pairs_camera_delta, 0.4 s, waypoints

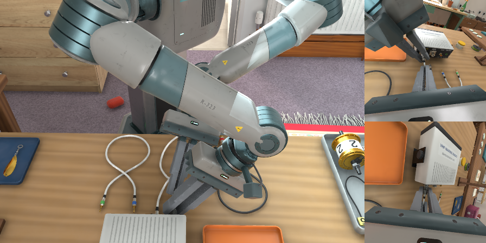R -18 183 713, -62 64 45, -78 -46 -42, 17. L -18 150 753, -27 95 -17, -94 -30 -19, 4. Camera 677, 0 -73 -69

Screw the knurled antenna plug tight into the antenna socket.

R: position x=-2 y=+0 z=-1 rotation rx=-0.6 ry=+21.7 rz=-23.1 grip=-17 | L: position x=+0 y=+0 z=+0 rotation rx=+0.0 ry=-0.1 rz=-0.2 grip=-4
